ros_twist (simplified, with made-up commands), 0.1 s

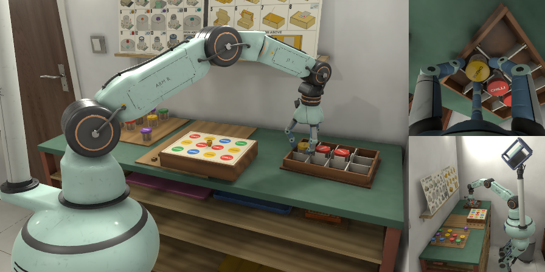R 528 -380 53, 2 7 -100, 12 -99 -7, 51, tips 0 -33 146, 29 17 147, -29 17 147. Base. Camera -570 -589 535, 82 44 -37, 45 -89 -5

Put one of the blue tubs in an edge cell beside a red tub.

twist: {linear: {x: 0.000, y: 0.000, z: 0.065}, angular: {x: 0.00, y: 0.00, z: 0.00}}
gripper: {position: 0.055}
thumb: {thumb_x: 0.000, thumb_y: -0.014, thumb_z: 0.005}
index: {index_x: 0.011, index_y: 0.010, index_z: 0.000}
middle: {middle_x: -0.018, middle_y: 0.010, middle_z: 0.000}
cmd_vel: {linear: {x: 0.000, y: 0.000}, angular: {z: 0.00}}
